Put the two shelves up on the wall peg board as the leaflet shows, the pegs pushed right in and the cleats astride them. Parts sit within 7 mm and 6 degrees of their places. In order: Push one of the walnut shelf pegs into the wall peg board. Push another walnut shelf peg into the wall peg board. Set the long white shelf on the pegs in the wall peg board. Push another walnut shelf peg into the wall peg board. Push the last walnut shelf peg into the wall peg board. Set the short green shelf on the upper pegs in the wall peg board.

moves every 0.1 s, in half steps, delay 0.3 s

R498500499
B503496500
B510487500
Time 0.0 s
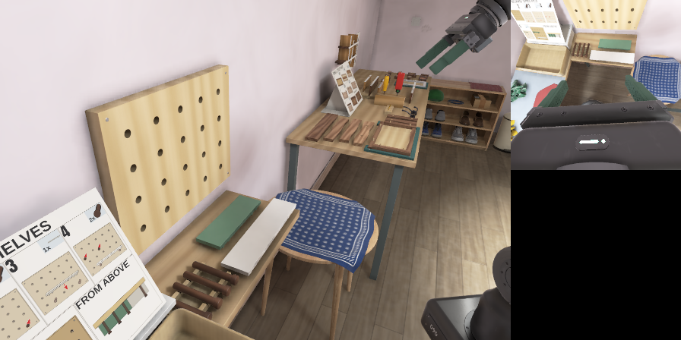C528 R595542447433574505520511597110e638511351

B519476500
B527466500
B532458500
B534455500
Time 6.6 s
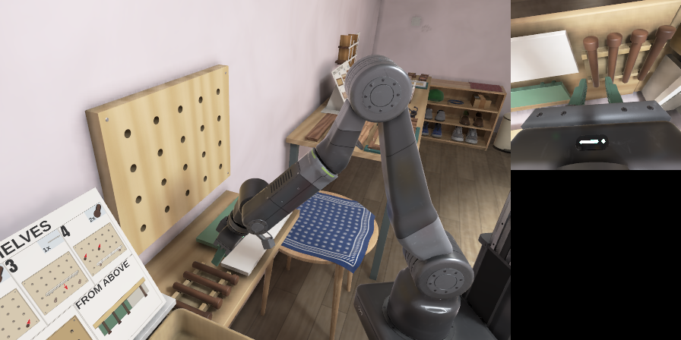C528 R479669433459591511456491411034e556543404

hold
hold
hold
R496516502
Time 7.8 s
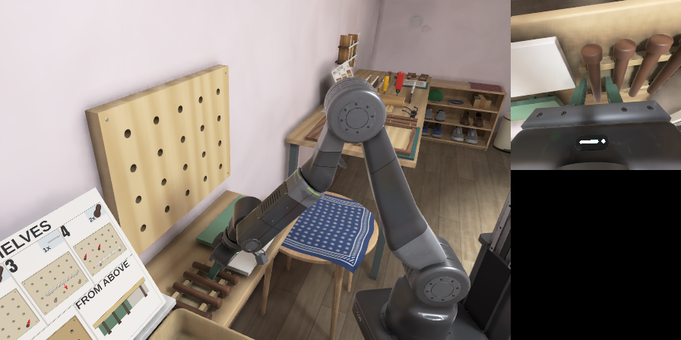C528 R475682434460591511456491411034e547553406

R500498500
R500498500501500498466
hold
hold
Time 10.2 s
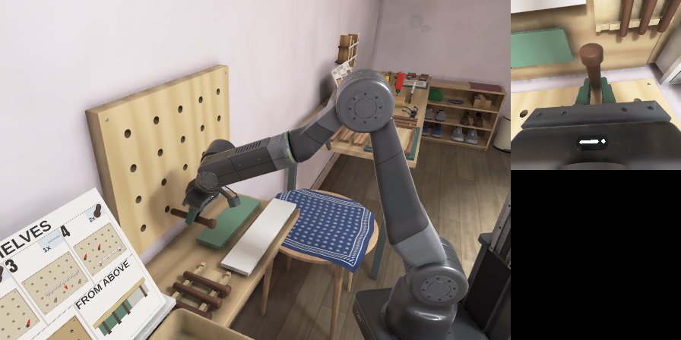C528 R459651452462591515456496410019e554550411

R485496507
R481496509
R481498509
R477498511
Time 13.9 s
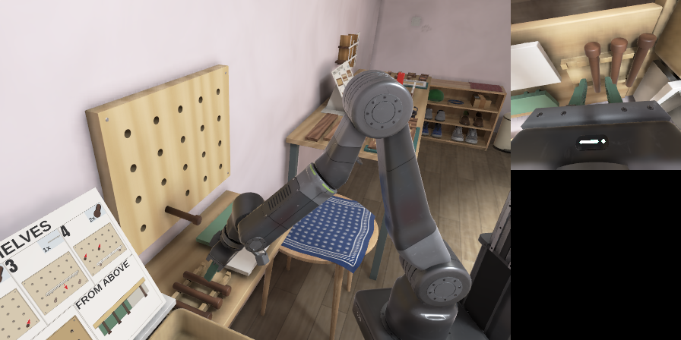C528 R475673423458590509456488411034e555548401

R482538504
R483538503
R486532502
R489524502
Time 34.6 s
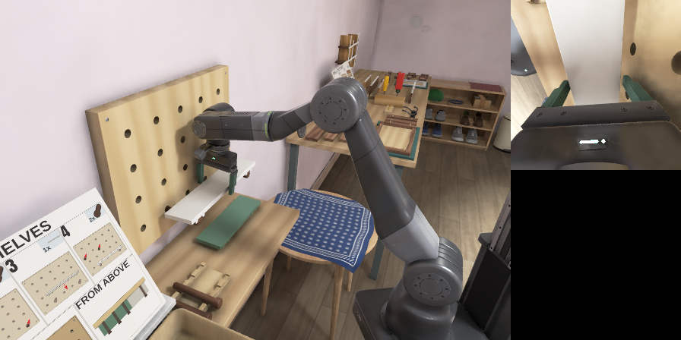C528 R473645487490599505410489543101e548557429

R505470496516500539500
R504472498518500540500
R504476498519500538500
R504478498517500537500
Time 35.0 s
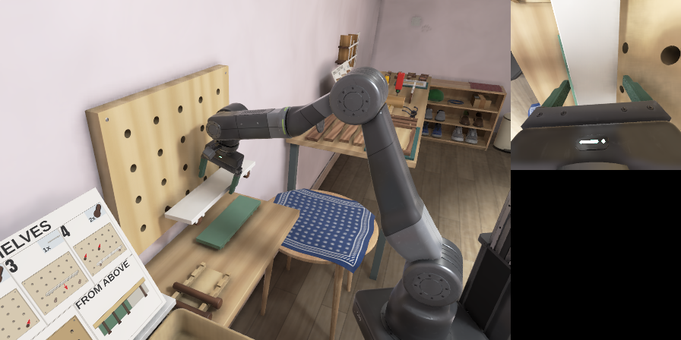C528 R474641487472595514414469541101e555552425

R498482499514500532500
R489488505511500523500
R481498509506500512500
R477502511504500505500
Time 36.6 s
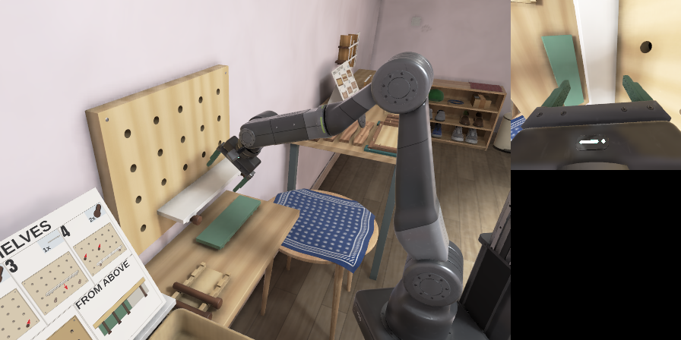C528 R479633484447581525427442535101e572543417

hold
hold
R501508478505490496460
R500520456511478495460
R497528436515466493460
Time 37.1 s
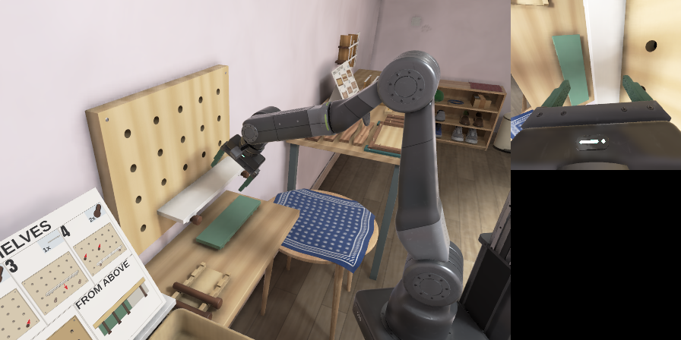C528 R482633483451584523425445536101e575542415

R495534422517458493500
R495540415519454491460
R496540413519452491460
R495540415519452491474
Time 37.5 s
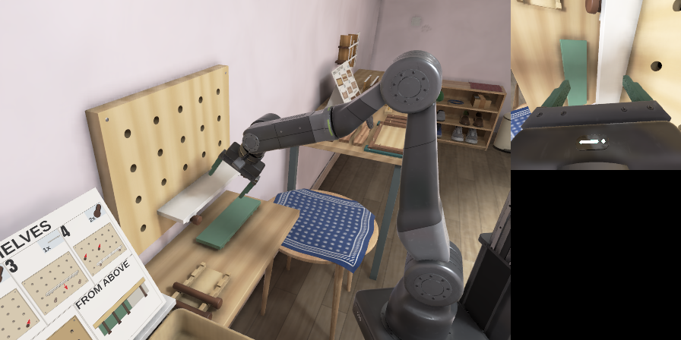C528 R482637474450584522418446520098e575541413

R495540415519454491500
R494540416519454491500
R491540417519454491500
R489542416518454488500
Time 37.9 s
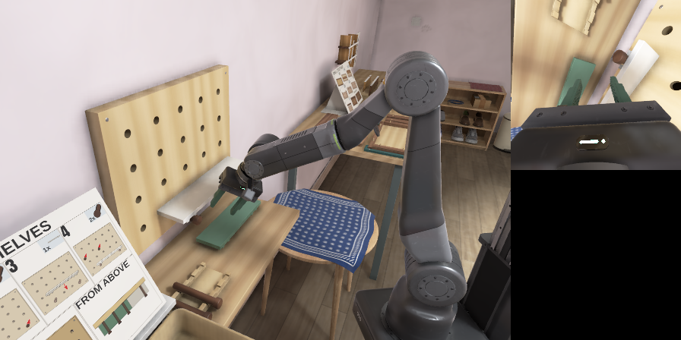C528 R480646456449585516414452482042e574541409

R489542416518454488500
R488542417519454491500
R487542419517454493500
R487542422517454493500
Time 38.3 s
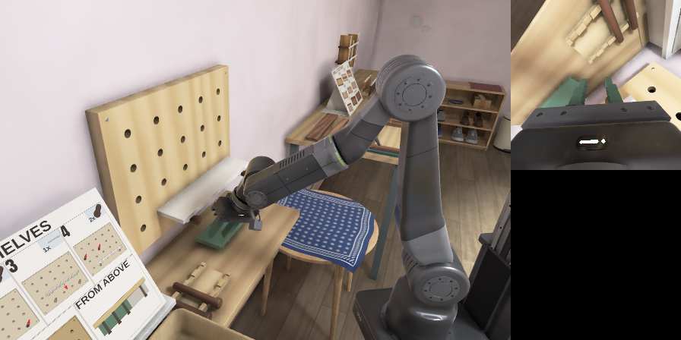C528 R477655437452587511423464447034e569542405

R486542428516458492500
R485542452509472494500
R485538479504488498500
R491522496
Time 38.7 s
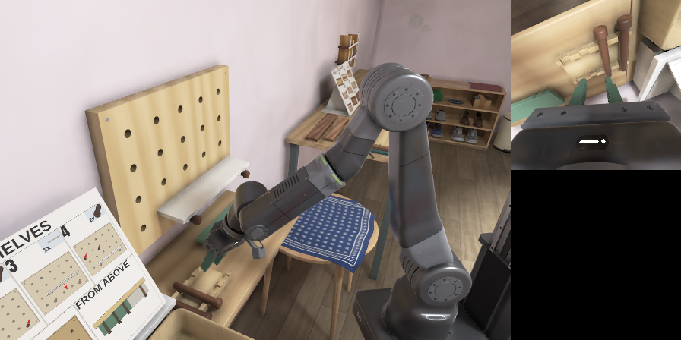C528 R474665420454589507446479419034e561545399

hold
hold
hold
hold
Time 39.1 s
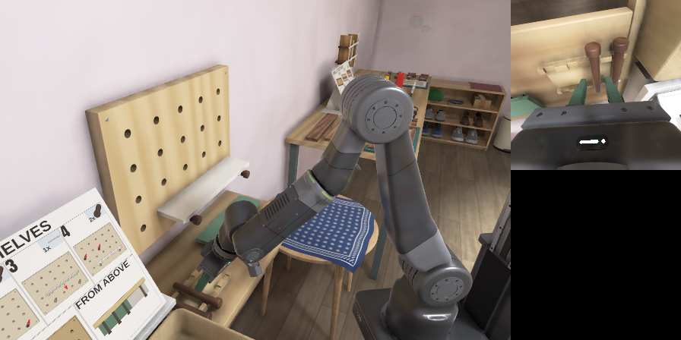C528 R470673413456590506456485411034e554549397

hold
hold
R502498501
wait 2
R494514501500498500500
R486528502
R482538504
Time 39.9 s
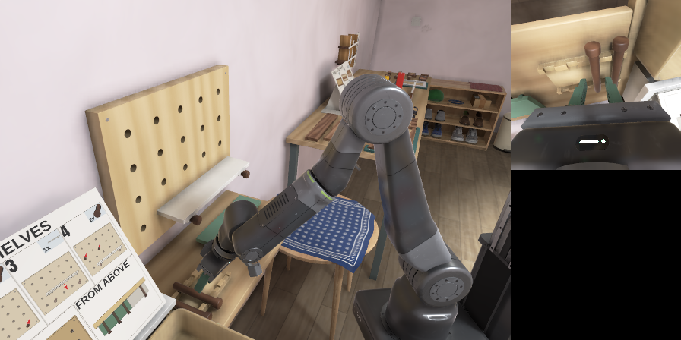C528 R470672413456590506456484412034e554549397

R483538503
R484532501
R489522502
R496512502
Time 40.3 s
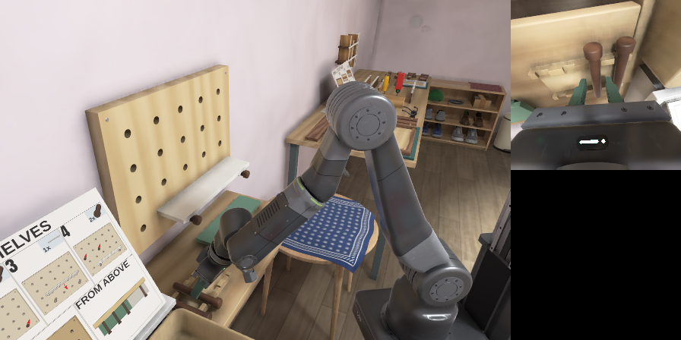C528 R467680414456590505457484411034e546554397

hold
hold
hold
R501498498500500500466
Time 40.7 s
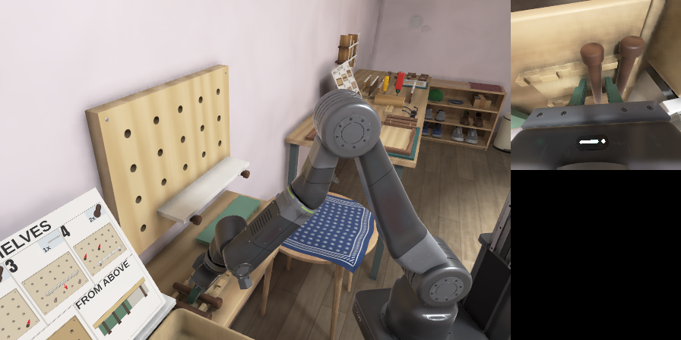C528 R465684414456590505457484411034e542556397

hold
hold
hold
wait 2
R503486500
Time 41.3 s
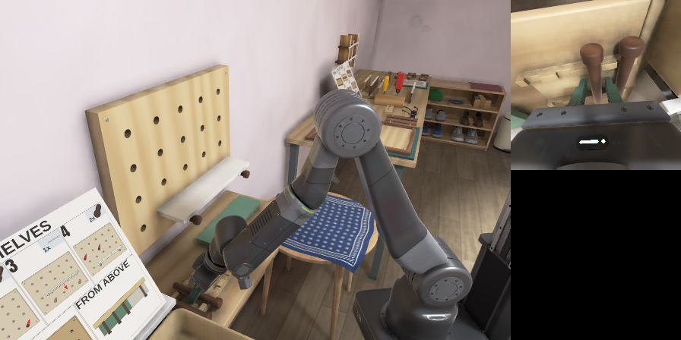C528 R465684414456590505457484411029e542556397

R503464500
R502440501
R498422506
R493410510503500500500
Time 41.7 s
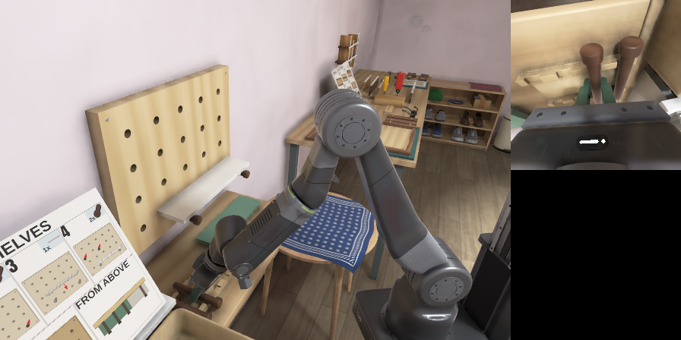C528 R465683414456590505457484411019e543555397

R489404515
R488400516504500498500
R485400517
R485400517
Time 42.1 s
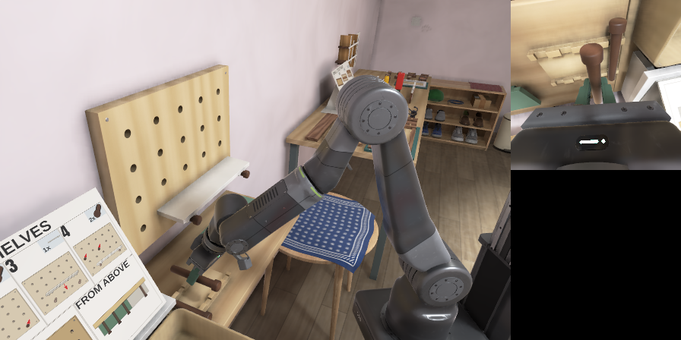C528 R464667415456590506457485411019e554549398

R485400517501500498500
R487402518504500498500
R485402517
R485402517
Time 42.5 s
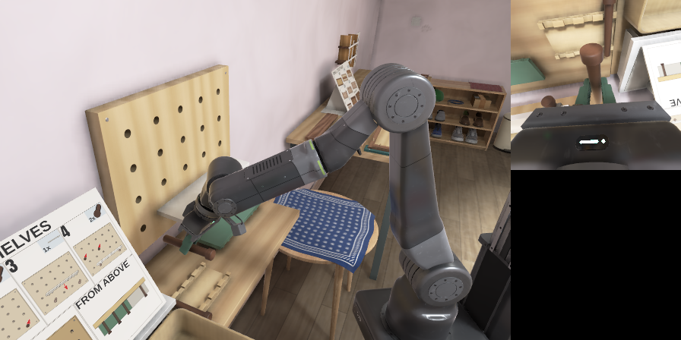C528 R461645419457590507457487411019e564544399

R485400517503500500500
R482408519
R472422522501500498500
R466446523501500498500
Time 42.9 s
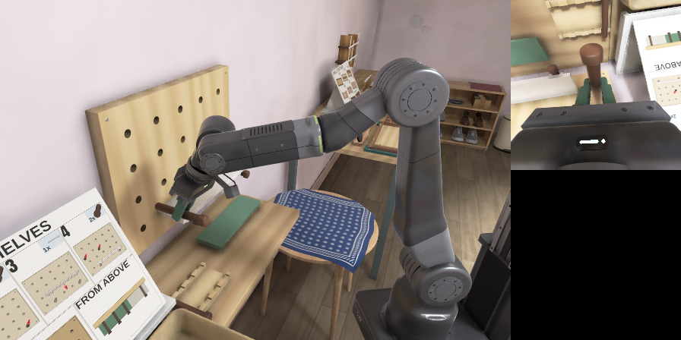C528 R458623423458590509457489410019e569542400

R464472519
R473490513
hold
R502496501
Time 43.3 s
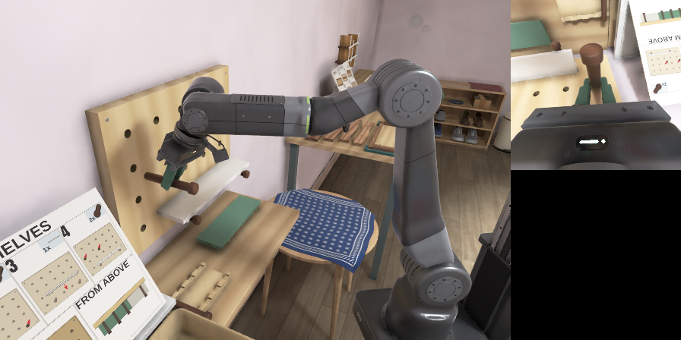C528 R452606428459591510457490410019e565544401

hold
hold
R492500504
R483498507
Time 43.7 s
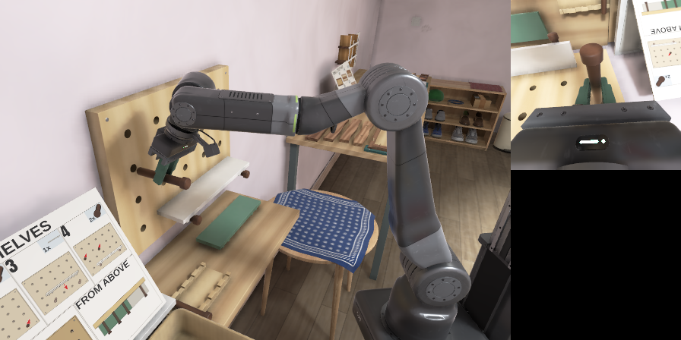C528 R448605429459591510457491410019e562545402

R481498509
R484496508
R480498510
R473498513
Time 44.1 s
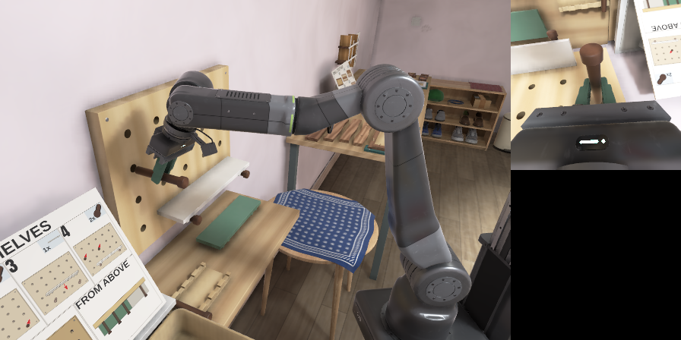C528 R446605430459591510457491410019e560546402

R469502515
R473500513
R484500508
hold
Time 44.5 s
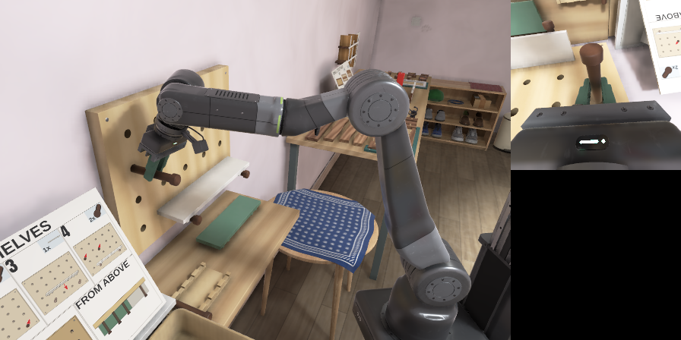C528 R441605433459591510457491410019e554549403

hold
R499500502502500501515
hold
hold
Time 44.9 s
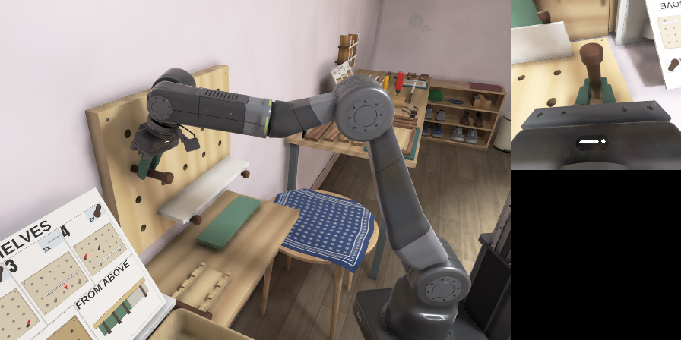C528 R437605435459591510457491410019e550551404

hold
hold
hold
R507492497
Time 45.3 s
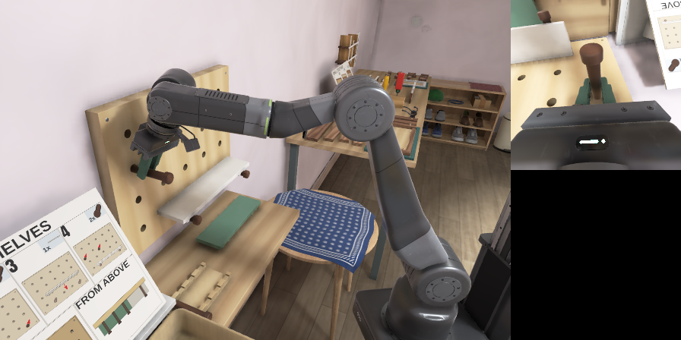C528 R437605435459591511457491410019e550551404

R516476495
R529460491
R552458479
R575464465
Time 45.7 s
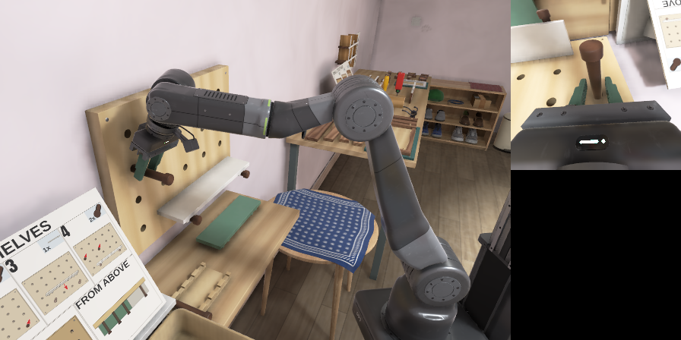C528 R437605435459591511457491410034e550551404

R582470451497500500500
R579482441496500502500
R564518443496500502500
R546556450494500501500
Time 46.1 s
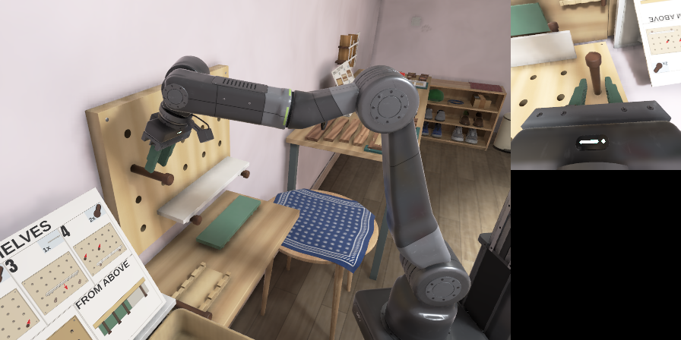C528 R447597431459590511457491410034e561545402

R528584461493500503500
R518594471493500503500
R514598478493500503500
R512600479
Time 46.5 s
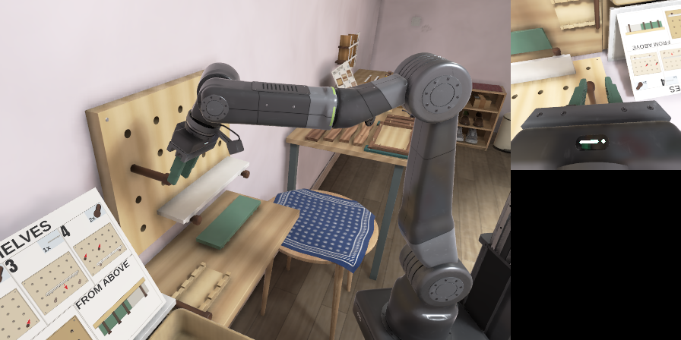C528 R461601418457590508457487411034e577540399

R512598479496500502500
R511598478495500504500
R512598479495500504500
R512598479495500504500
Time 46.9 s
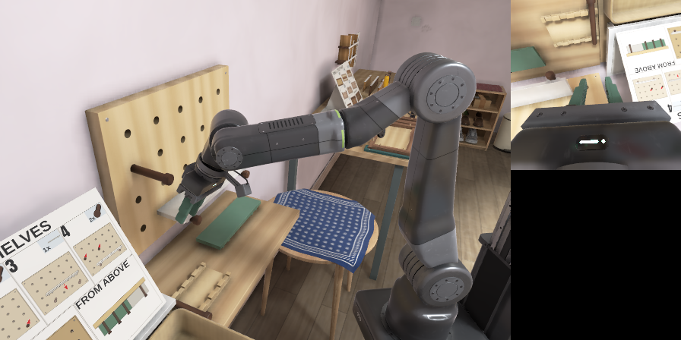C528 R464623413456589504457483411034e576540398

R512598479495500504500
R510598480496500502500
R508596481496500502500
R506590482496500502500
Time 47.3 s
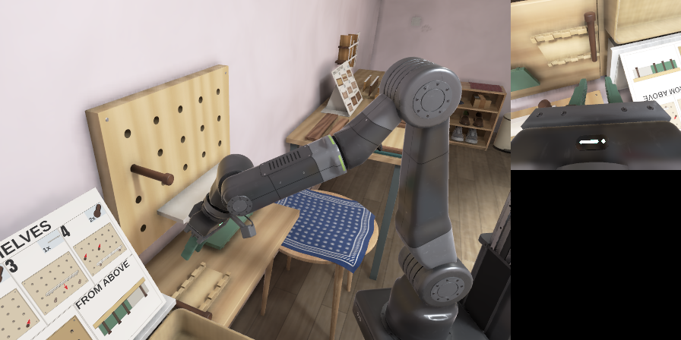C528 R466645408453588501458479412034e570542397

R497568488496500502500
R492546494
R494522498
hold
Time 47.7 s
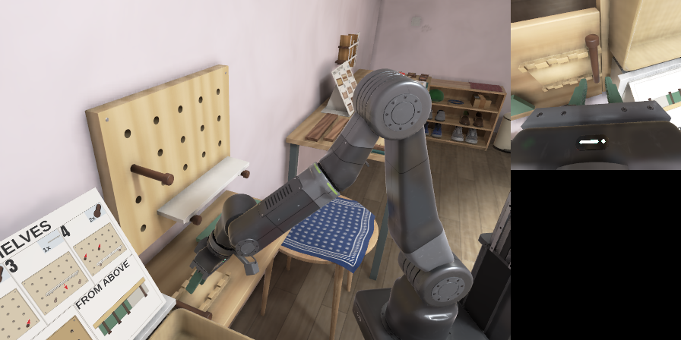C528 R467666404452588498458475413034e558547394

hold
hold
R493514503
R484528501
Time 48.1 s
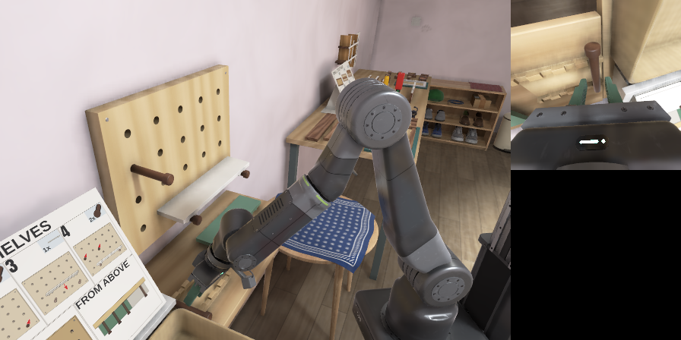C528 R466673403451587498458474413034e552550394

R480536500
R480536500
R483532500
R488524499
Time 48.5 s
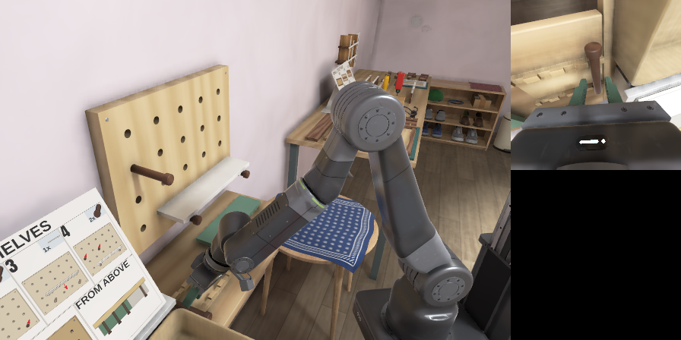C528 R464676403452587498458474413034e548552394

R496512499
R500502500
hold
hold
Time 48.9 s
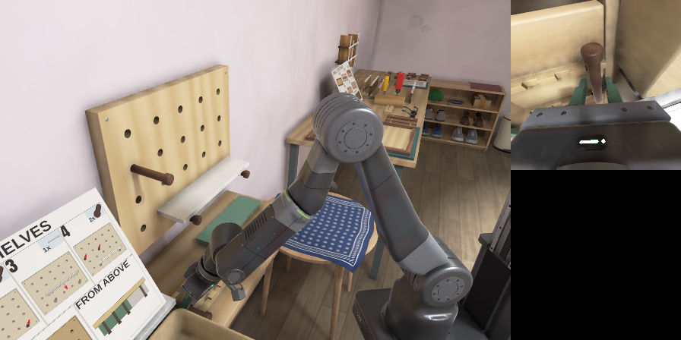C528 R460683403452587498458474413034e541557393

R503498500500502500466
hold
hold
hold
hold
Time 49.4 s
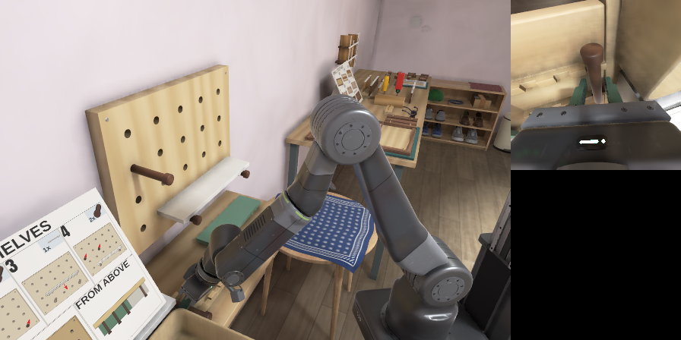C528 R460684403452587498457474413034e541557393

hold
hold
hold
R502494501
R502474501
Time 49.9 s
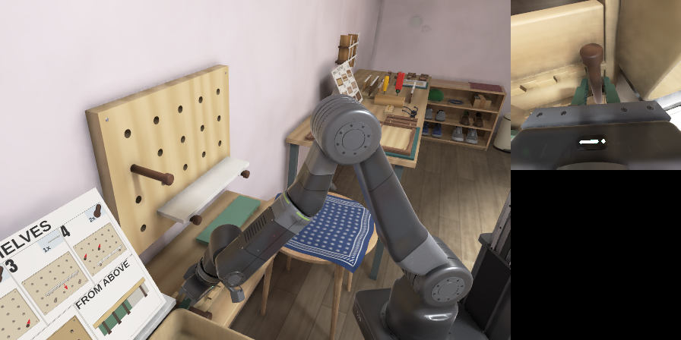C528 R460684403452587498457474413020e541557393

R505450504
R515430516503500500500
R527420534504500498500
R534420552507500497500
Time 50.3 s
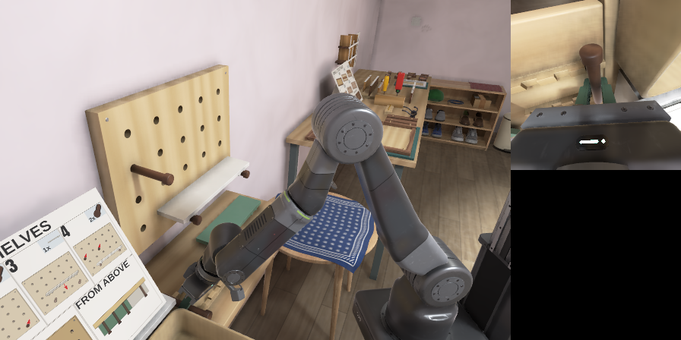C528 R459681403451587498457474413019e542556393

R537422561508498496500
R540424564508500496500
R541424567508500496500
R538424567509500494500
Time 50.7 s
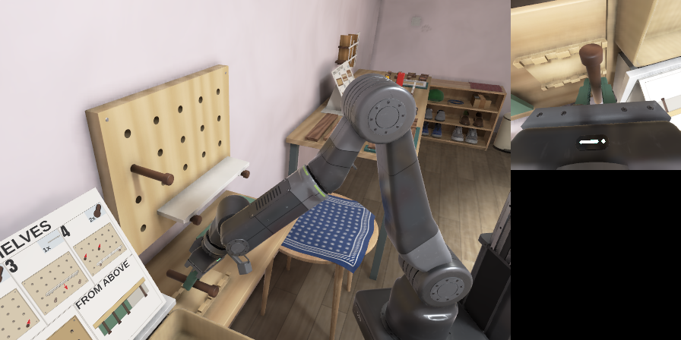C528 R465665410452588501457477413019e556548397

R534424569509500494500
R524422572510500497500
R518424575510500497500
R511426577508500496500
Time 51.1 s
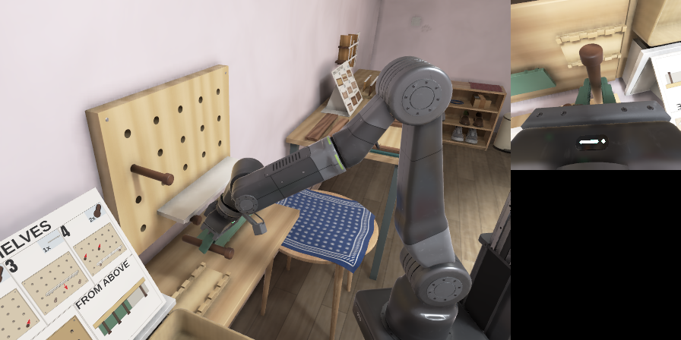C528 R473648424455589505457484411019e571541401

R504426580508502496500
R499426580508502496500
R496428581510500497500
R494430580510500497500
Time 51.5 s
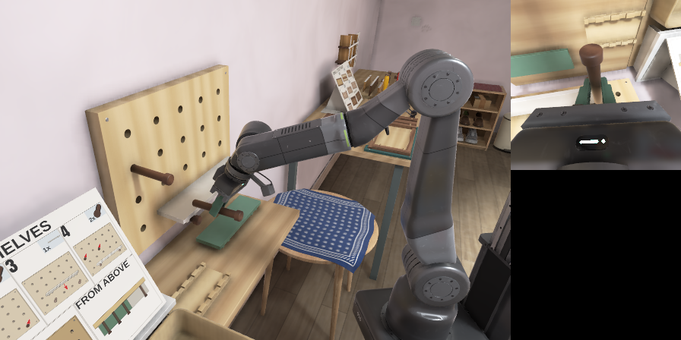C528 R478632441458590510457490410019e580539404

R494430577508500496500
R486438574508500496500
R476450564507500497500
R469470547
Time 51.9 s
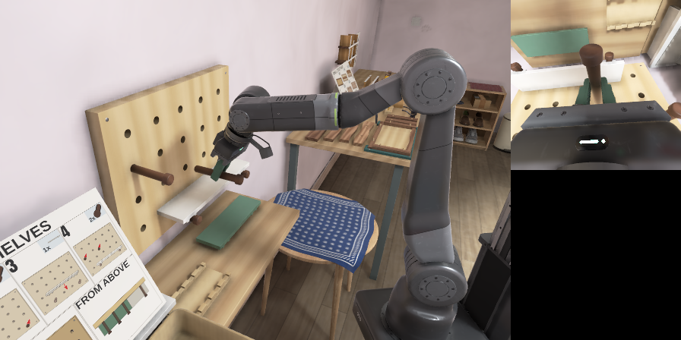C528 R477616459461590516456497410019e579539407

R469486529
R481496513
R494498501502500501500
R502496497
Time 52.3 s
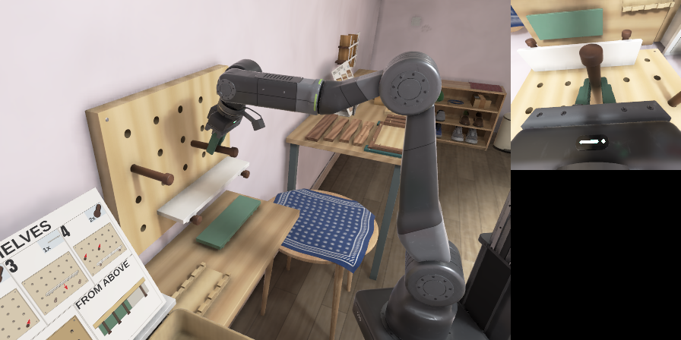C528 R473605473463591519456501410019e572542412

hold
hold
hold
hold
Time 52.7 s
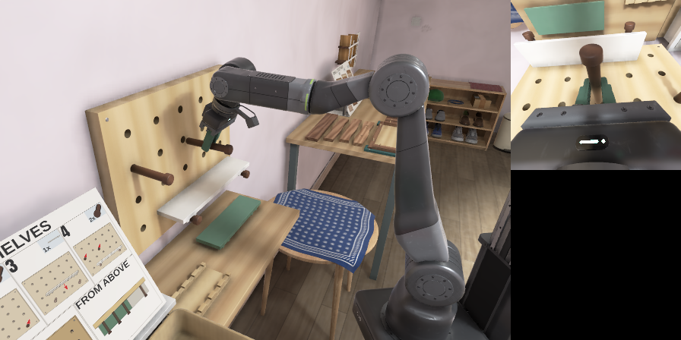C528 R470605475463591520456502410019e570543413

R502498497
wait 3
R493496503
R485496507
R483498507
R485500507
R480498508
